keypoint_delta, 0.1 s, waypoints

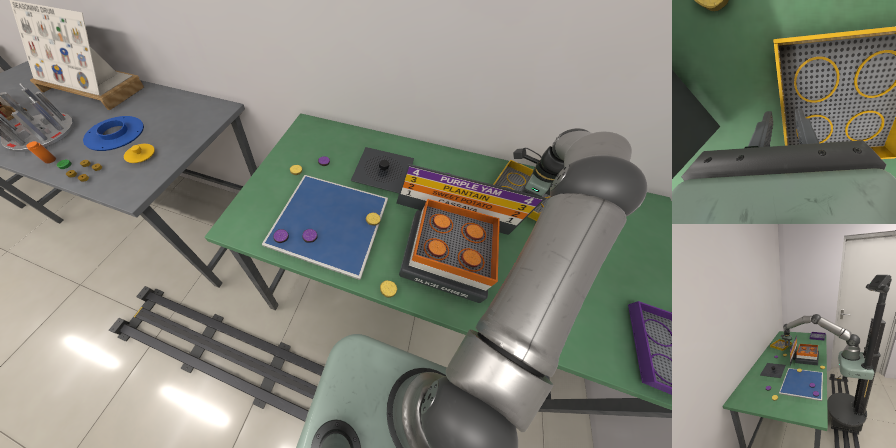R 585 645 524, 0 100 0, 65 0 76, 32. Base. Camera 687, 0 83 56, 100 0 0

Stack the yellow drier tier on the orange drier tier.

R500512500500500500500500500 B500500500
